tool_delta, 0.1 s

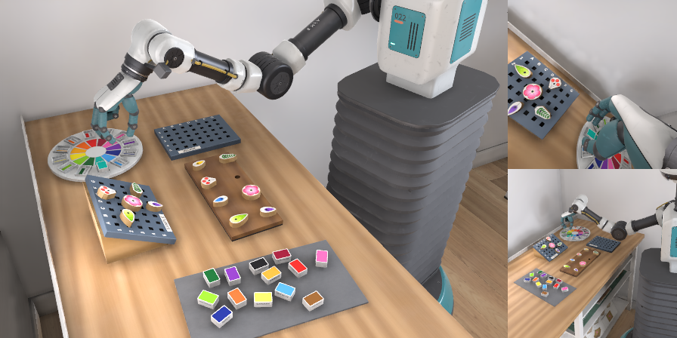R -295 568 918, 0 100 0, -87 0 -50, 28, tips 15 25 124, 24 68 125, 6 69 125, -10 40 66, -21 39 59. Base. Camera 703, 1 58 81, 100 -1 0

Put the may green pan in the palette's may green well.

R500500500t500501500i500500500m500500500r500500500l500500500 B502498521
